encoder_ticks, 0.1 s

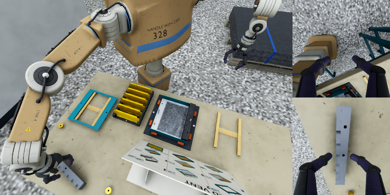R joints 86 72 -126 39 -61 29 -41, 249 -717 48, -1 1 -100, -28 96 1, 46, tips 0 -32 146, 0 31 146. L joints 107 51 -114 117 -71 6 -25, 345 307 137, 0 -8 -100, 100 1 0, 56, tips 0 36 146, 0 -36 147. Torso joints 589. Base. Camera 548 -492 740, -45 34 -82, 61 79 -1
3024,2863,620,2491,1349,2378,1578,46,0,-32,146,0,31,146,3265,2628,753,3375,1239,2119,1765,56,0,36,146,0,-36,147,589,0,0,2048

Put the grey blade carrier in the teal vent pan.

2972,2848,627,2475,1392,2401,1602,46,0,-32,146,0,31,146,3265,2628,753,3375,1239,2119,1765,55,0,37,146,0,-36,147,589,0,0,2048
